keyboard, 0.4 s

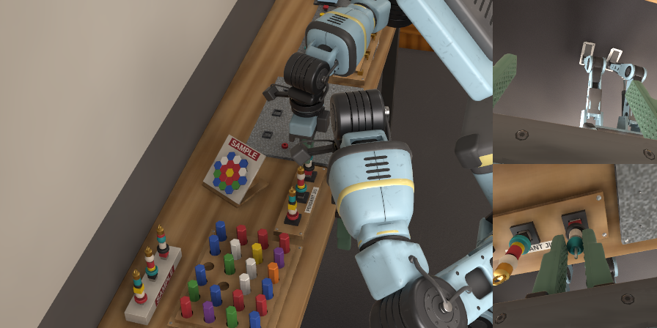R 72 1141 1328, 0 100 0, 30 0 95, 17. L 124 947 944, 0 100 0, 30 0 95, 110. Base. Camera 2040, -3 66 75, 100 5 0

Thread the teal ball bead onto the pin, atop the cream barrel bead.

R> z15
